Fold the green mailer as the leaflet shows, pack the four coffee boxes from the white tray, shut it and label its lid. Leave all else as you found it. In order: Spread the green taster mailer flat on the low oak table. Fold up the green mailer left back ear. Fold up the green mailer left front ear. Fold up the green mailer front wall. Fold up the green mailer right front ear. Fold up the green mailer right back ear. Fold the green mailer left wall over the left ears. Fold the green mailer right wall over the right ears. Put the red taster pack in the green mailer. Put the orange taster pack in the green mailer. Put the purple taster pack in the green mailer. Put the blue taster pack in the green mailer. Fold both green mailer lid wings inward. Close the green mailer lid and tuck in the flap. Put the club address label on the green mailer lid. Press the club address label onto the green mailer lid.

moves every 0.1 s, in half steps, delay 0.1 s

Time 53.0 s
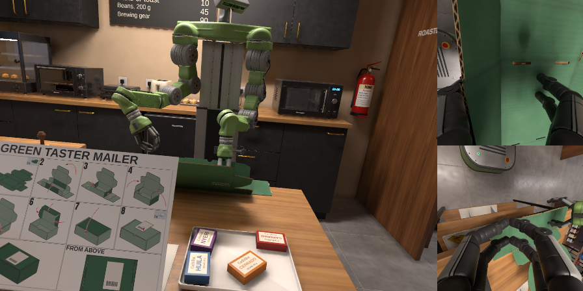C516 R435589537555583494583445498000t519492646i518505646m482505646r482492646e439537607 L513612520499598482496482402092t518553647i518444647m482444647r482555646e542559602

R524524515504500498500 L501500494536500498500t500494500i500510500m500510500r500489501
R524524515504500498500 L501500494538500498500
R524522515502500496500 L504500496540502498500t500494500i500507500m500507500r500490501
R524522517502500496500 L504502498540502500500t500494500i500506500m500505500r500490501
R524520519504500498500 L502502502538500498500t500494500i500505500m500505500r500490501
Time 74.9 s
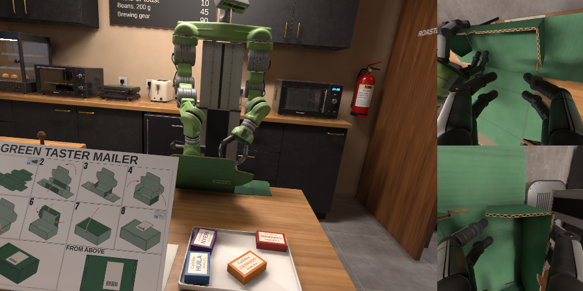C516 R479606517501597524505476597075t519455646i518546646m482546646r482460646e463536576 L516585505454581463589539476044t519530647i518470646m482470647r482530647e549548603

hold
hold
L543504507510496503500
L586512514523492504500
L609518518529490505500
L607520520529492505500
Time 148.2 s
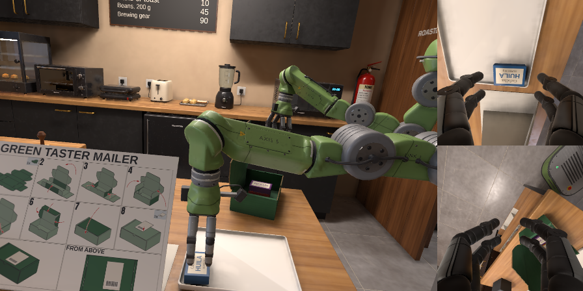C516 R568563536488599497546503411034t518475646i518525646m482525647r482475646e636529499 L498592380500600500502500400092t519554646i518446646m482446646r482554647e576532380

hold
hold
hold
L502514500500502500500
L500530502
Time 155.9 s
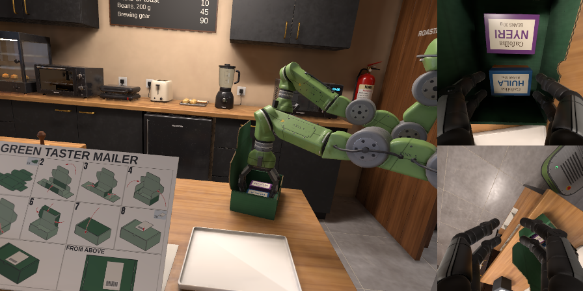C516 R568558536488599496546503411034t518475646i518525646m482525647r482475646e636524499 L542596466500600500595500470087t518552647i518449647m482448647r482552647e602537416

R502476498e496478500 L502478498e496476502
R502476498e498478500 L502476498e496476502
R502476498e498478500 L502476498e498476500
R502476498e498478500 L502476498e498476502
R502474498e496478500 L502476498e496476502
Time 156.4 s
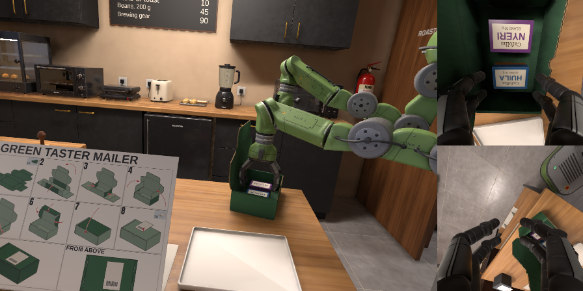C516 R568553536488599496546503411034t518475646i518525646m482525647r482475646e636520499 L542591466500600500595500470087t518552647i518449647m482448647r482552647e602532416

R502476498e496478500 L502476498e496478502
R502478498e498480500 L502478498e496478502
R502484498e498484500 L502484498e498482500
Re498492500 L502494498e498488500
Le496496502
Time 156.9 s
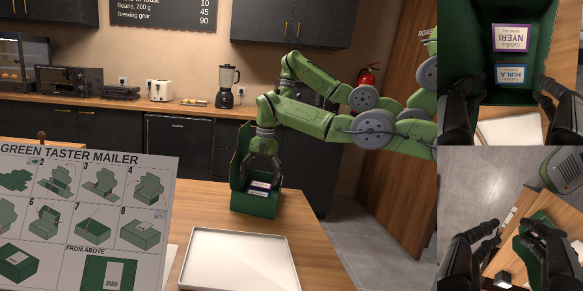C516 R568548536488599496546503411034t518475646i518525646m482525647r482475646e636514499 L542586466500600500595500470087t518552647i518449647m482448647r482552647e602527416

hold
Re498500500 Le498498500
hold
hold
L501466494500514500500t500496500
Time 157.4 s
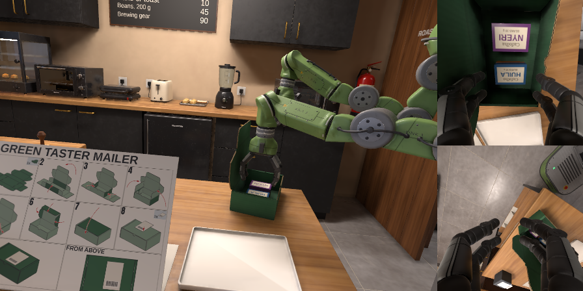C516 R568548536488599496546503411034t518475646i518525646m482525647r482475646e636514499 L542586466500600500595500470087t518552647i518449647m482448647r482552647e602526416

L499438490500532502500t500491500i500506499m500506499r500494499
L498442484502550502500t500487500i500510499m500511499r500489499
L498464480502562502500i500511500m500511500r500488500
R502498496 L498474478502568502500i500512500m500512500r500487500
L496476480502568504500t500497500i500512500m500512500r500488500
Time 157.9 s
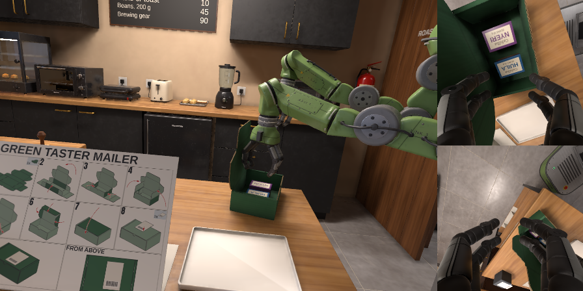C516 R568548536488599496546502411034t518475646i518525646m482525647r482475646e636514499 L542575462498600502572503431063t518539647i518460647m482460647r482540646e603524413

L496476480500568504500t500493500i500512500m500512500r500488500
L498476480500570504500t500489500i500512500m500512500r500488500
L498476480500568502500t500488500i500510500m500510500r500494500
Re496498502 L498476480502568502500t500493500i500505500m500505500r500495500e493508493
L496474480502568502500t500495500i500504500m500504500r500497500
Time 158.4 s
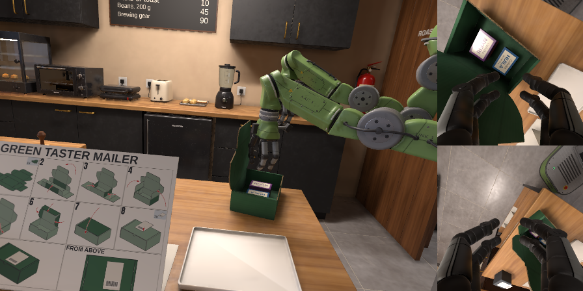C516 R568548536488599496546502411034t518475646i518525646m482525647r482475646e636514499 L540569458497600505518506402035t518526647i518475647m482475647r482526646e603525411

L496476480502568504500t500498499i500504499m500504499r500496499
L496474480502570504500t500493498i500511497m500510497r500490497
L498476480500568504500t500498500i500503500m500502500r500498500
L498476480500568502500t500494499i500507498m500507498r500493498
L498476480502568502500t500502501i500494502m500495502r500504502e489484493
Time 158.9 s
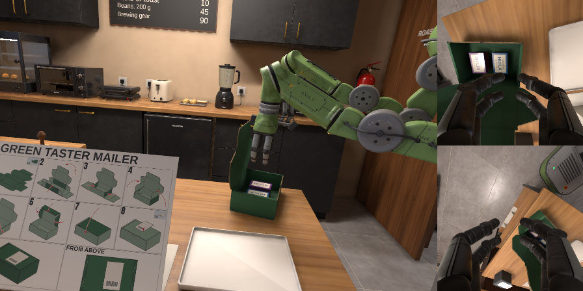C516 R568548536488599496546503411034t518475646i518525646m482525647r482475646e636514499 L539563453499600508457507410023t518521646i518482645m482481645r482519645e601525408

L496476480502568504500i500495501
R497498494500496500500t500502500i500498500m500498500r500502500 L496476480502568504500
R475502477498478500500t500503500i500496499m500495499r500505499 L498478480500570504500
R447504458498458500500t500510498i500486496m500485496r500515496 L496476480500568504500
R432508447496448500500t500501500i500497500m500497500r500503500 L488476481502568504500
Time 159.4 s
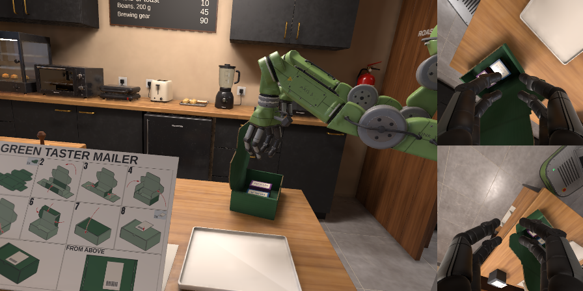C516 R562549532489599494559501419026t518479646i518520645m482520646r482480645e632513499 L538557449501600510412506452029t518523646i518477646m482477647r482522647e599523406

R427508444496446502500i500503501m500503501r500497501 L478478484504568504500
R429506444496446502500 L455482493506568503500
R431504443496446502500t500498501 L434486501509568505500
R429504446496446502500 L418486505511568507500
R434506449496450504500 L418488505511562509500
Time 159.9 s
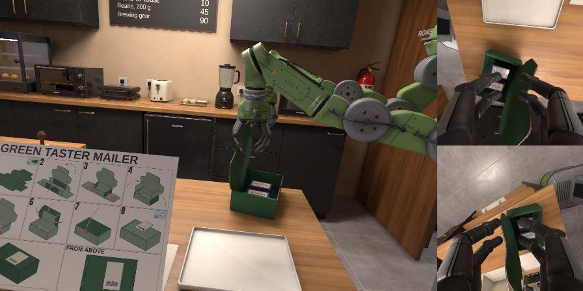C516 R543551517494599485590499457030t518477647i518523646m482522646r482478646e616509498 L524553448505599514401504513029t518523646i518477646m482477647r482522647e586519408

R460502466498468504500 L448490504507540507500
R486498485
R504494498500498502500
hold
R506498499
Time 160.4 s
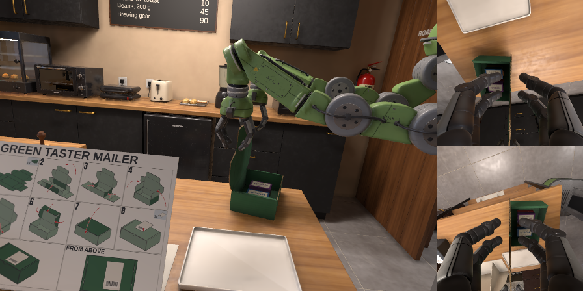C516 R538551513495599484595499470030t518477647i518523646m482522646r482478646e612508497 L517552448505599516405500530029t518523646i518477646m482477647r482522647e580517409

hold
hold
R500500500 L500500498
R502500500 L502500500
hold
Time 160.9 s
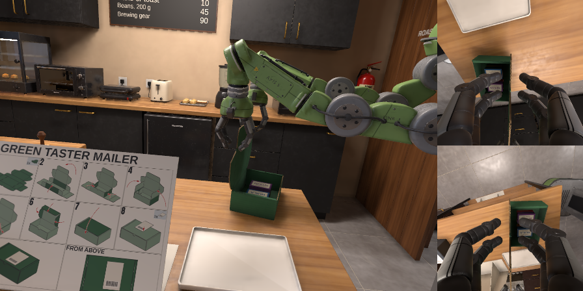C516 R538552513495599484595499470030t518477647i518523646m482522646r482478646e612508498 L517552449505599516405500530029t518523646i518477646m482477647r482522647e580518409

L504498500
hold
hold
R502528498 L504526498
R504554498 L504554498e506530495
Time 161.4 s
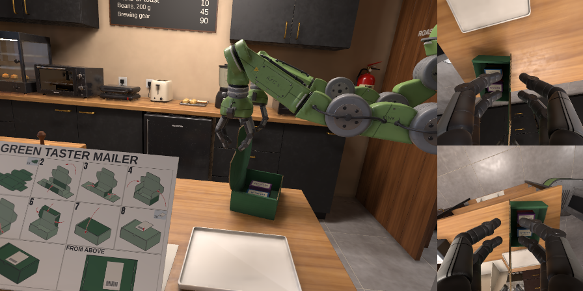C516 R538554513495599484595500470030t518477647i518523646m482522646r482478646e612510498 L517554449505599516405500530029t518523646i518477646m482477647r482522647e580519409

R506570497 L506570497e511530495
R504562500t500503500i500498500m500497500r500502500e500526500 L504564498t500498500i500502500m500503500r500497500e508530495
R504540500t500505500i500496500m500495500r500504500 L504540500t500496500i500505500m500505500r500495500
R504512500t500505500r500505500 Lt500496500m500505500r500495500
Rt500505500i500496500m500495500r500505500 Lt500496500i500505500m500505500r500495500
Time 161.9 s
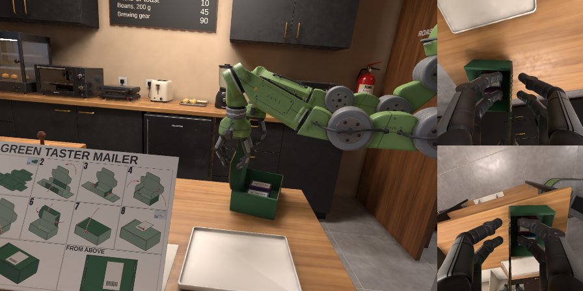C516 R538567513495599483595499470023t518481647i518520646m482519647r482481646e613516497 L517567449505599516405500530023t518519646i518481646m482481647r482519647e582526408

R504498498t500505500i500496500m500495500r500505500 Lt500496500i500505500m500505500r500495500
Rt500505500i500496500m500495500r500505500 L504498498t500496500i500505500m500505500r500495500
Rt500505500i500496500m500495500r500505500 Lt500496500i500505500m500506500r500495500
Rt500505500i500496500m500495500r500505500e496516500 Lt500496500i500505500m500506500r500495500
Rt500505500i500496500m500495500r500505500 Lt500496500i500505500m500506500r500495500
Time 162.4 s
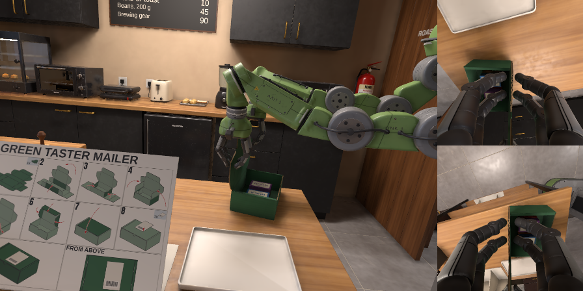C516 R538567513495599484595500470010t518489647i518515646m482512647r482487646e613517497 L517567449505599516405500530010t518514646i518487646m482488647r482512647e583526408

Rt500505500i500496500m500495500r500505500 Lt500496500i500505500m500506500r500495500
Rt500505500i500496500m500495500r500505500 Lt500496500i500505500m500506500r500494500
Rt500504500i500496500m500495500r500505500 Lt500496500i500505500r500494499
Rt500500499i500496501m500499500r500502500 Lt500496500i500504500m500501499r500499499
Rt500499499i500498500m500500499r500500499 Lt500496498i500507497m500509496r500491496
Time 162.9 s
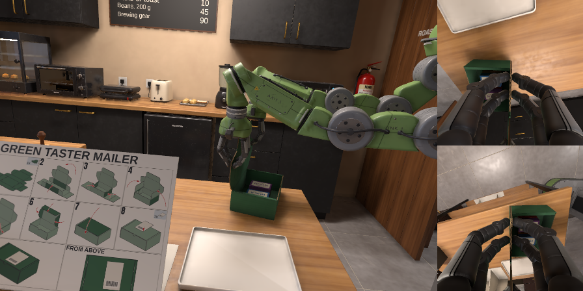C516 R538566513495599484595500470001t518493647i518510647m482508648r482492647e613518497 L517566449505599516405500530000t518509647i518492647m482492648r482508648e583526408

Rt500510495i500489495m500486493r500513494 Lt500488494i500518490m500521488r500479489
Rt500519491i500479488m500475486r500524487 Lt500481489i500528482m500531481r500469482
R504498498500504500500t500524487i500471482m500467480r500532480 L504498498502496500500t500480488i500530480m500533479r500468479
R509498495500522500500 L510496497502478500500i500529481r500468480
R515496492500544502500i500471482r500530481 L516496496500458500500
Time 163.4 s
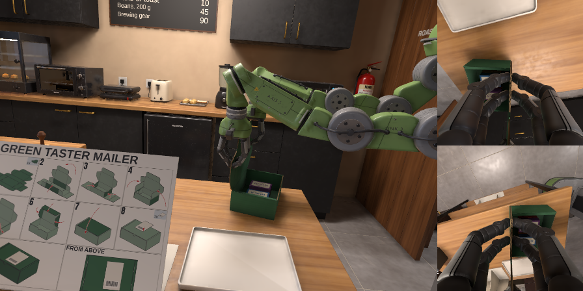C516 R538567513494599484593499464000t518496646i518508646m482507646r482494646e614518497 L518567449504598517403500524000t518507645i518494646m482494646r482507646e584527407

R517496490500554502500e523522489 L520496498500446500500
R517498490500556500500e521524488 L520496498500444500500m500532480
R519500488500556502500 L522498500502444502500
R519502486501556506500 L522500502503444506500
R520502482499556508500 L524502501503444508500
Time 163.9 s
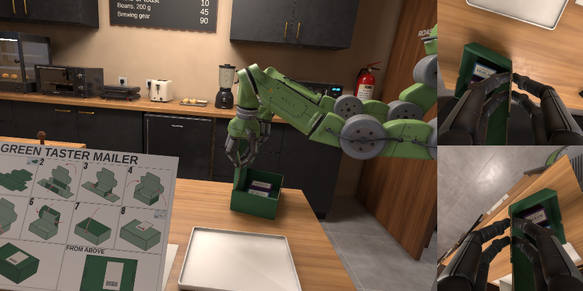C516 R542567511485598490565502424000t518496646i518508646m482507646r482495646e623525493 L522567448494598518403498475000t518507645i518495646m482494647r482506646e592531406

R520500482499556508500 L527500503505444508500e538532496
R520502482499554510500 L528500503507444507500e538532496
R518504480499554512500 L527504505509446507500e540530496
R518504480497554512500 L525504505509446509500e542526495
R518504478496554515500 L525504507511446511500e542526495
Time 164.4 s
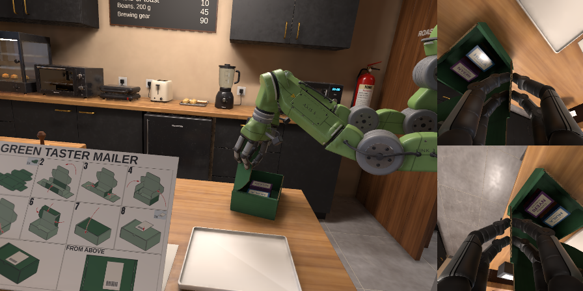C516 R546567507473596499525506403000t518496646i518508646m482507646r482494646e632532487 L528567449479596517424495435000t518507645i518495646m482494647r482506646e601538404

R518506478496554517500e524516485 L527506507513446513500e544532495
R520510478496552521500e551528474 L529508507515448512500e526520495
R522512477495550525500 L531510505518450516500
R524516477495548529500 L533514504521452522500
R526520477496542533500 L534518502521458524500
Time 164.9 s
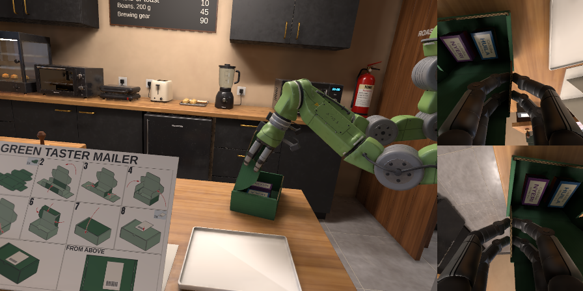C516 R551570501457589512473500404000t518496646i518508646m482507646r482494646e649541479 L535570451457589515467500406000t518507645i518495645m482494647r482506646e617548401

R528524479498536536500 L534524502521464528500
R534534482503524544500 L538532498522476538500
R538542484512512551500 L541542491521488548500
R541550487518500552500 L541548485516500553500
R537552492524492550500 L534550484508508555500
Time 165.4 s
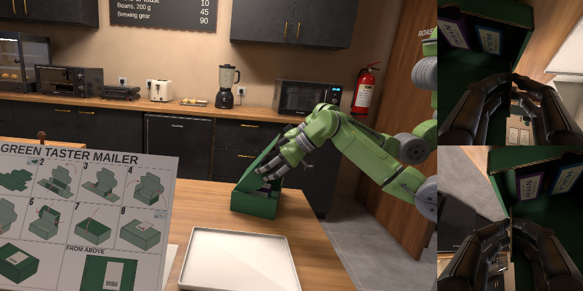C516 R558578497429565526458490410000t518496646i518508646m482507646r482494646e677554473 L543578450427566520483510402000t518507645i518495645m482494647r482506646e640562385

R532554498531486547500 L528552485500514556500
R526552501533484541500 L523550485496516553500
R518536500523488526500 L513534490496512535500
L506514497i500528483r500469481
hold
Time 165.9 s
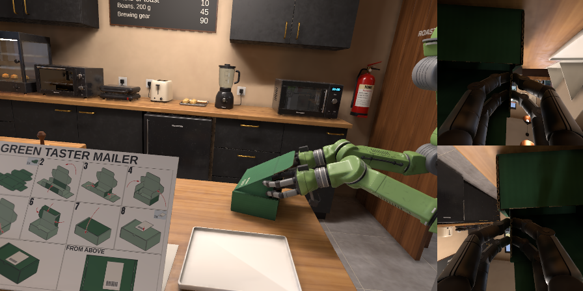C516 R563586497412538528469498405000t518496646i518508646m482507646r482494646e695560472 L547586447411538527471501404000t518507645i518495645m482494647r482507646e652566371

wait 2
Rt500516492i500477487m500475486r500523487 Lt500485492i500522488m500525486r500476486
Rt500506497i500492496m500491496r500508496 Lt500495498i500508497m500509496r500491496
Rt500499500i500501500m500501500r500499500 Lt500501500i500499500m500499500r500501500
Rt500499500i500501500m500501500r500499500 Lt500501500i500499500m500499500r500501500
Rt500499500i500502500m500501500r500499500 Lt500501500i500498500m500498500r500501500
